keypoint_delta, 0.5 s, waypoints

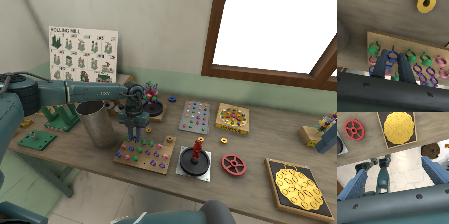R 382 261 169, 0 100 0, 96 0 -27, 110. L -141 496 395, -7 96 -27, 97 0 -25, 22. Base. Head 16 41. Camera 547, 0 66 75, 100 0 0

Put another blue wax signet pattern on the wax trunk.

R500500500 L543446444509509544518510542 B500500500
